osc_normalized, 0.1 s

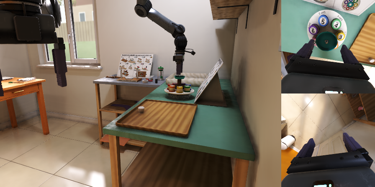R 442 -399 306, 0 0 -100, 0 100 0, 94. L 23 585 183, 0 0 -100, 51 -86 0, 89. Base. Camera 834 -465 374, -74 62 -26, 65 76 -2

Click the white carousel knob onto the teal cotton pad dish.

[0.000, 0.000, 0.000, 0.000, 0.000, 0.000, -1.00, 0.022, -0.122, 0.012, 0.003, 0.000, -0.014, -0.77, 0.000, 0.000, 0.000]
